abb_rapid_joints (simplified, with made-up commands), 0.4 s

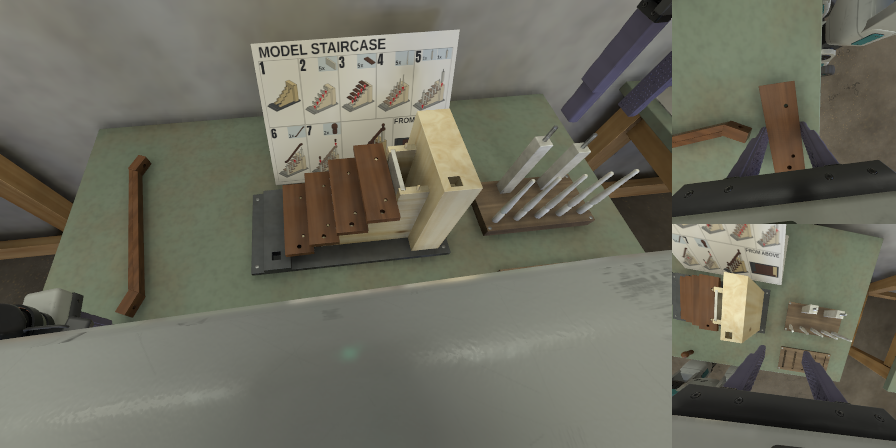R joints 119 74 -100 109 -77 104 36, 389 -380 1078, 0 0 -100, 0 -100 0, 68. L joints 78 89 -124 127 -121 55 -37, 239 376 757, -1 -1 -100, -100 -8 1, 57. Torso joints 386. Base. Head -8 62. Camera 133 -9 1336, 47 -6 -88, -14 -99 0
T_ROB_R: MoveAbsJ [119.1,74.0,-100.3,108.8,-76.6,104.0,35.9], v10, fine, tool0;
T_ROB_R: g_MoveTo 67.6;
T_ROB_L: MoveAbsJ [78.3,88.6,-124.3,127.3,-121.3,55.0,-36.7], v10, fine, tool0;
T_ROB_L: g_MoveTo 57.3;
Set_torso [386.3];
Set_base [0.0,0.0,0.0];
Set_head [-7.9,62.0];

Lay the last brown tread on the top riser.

T_ROB_R: MoveAbsJ [119.0,74.1,-100.4,108.9,-76.7,103.9,35.9], v10, fine, tool0;
T_ROB_L: MoveAbsJ [77.4,71.3,-112.5,129.8,-111.8,64.8,-5.9], v400, fine, tool0;
T_ROB_L: g_MoveTo 47.4;
Set_torso [387.3];
Set_head [-7.9,61.9];
